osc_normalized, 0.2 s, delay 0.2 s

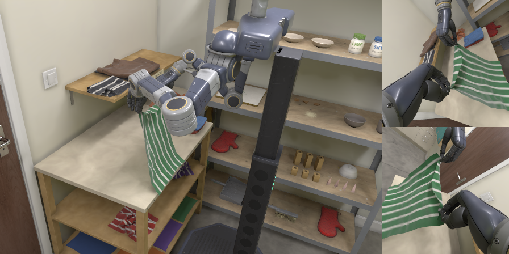R 430 -17 1156, 19 4 -98, 47 87 12, 0, tips 15 42 122, 21 50 125, 4 53 124, -13 48 122, -28 49 109. L 426 205 1190, 18 -3 -98, -44 89 -11, 0, tips 14 -41 122, 20 -54 125, 4 -53 124, -13 -49 122, -28 -51 109. Base. Camera -207 1261 1837, 30 -81 -50, -92 -39 7

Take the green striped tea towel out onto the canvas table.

[0.057, -0.004, 0.001, 0.001, -0.010, -0.004, 1.00, 0.000, 0.000, 0.000, 0.000, 0.000, 0.000, 0.000, 0.000, 0.000, 0.000, 0.000, 0.000, 0.000, 0.000, 0.000, 0.056, 0.001, -0.003, -0.001, -0.020, -0.001, 1.00, 0.000, 0.000, 0.000, 0.000, 0.000, 0.000, 0.000, 0.000, 0.000, 0.000, 0.000, 0.000, 0.000, 0.000, 0.000, 0.000, 0.000, 0.000]
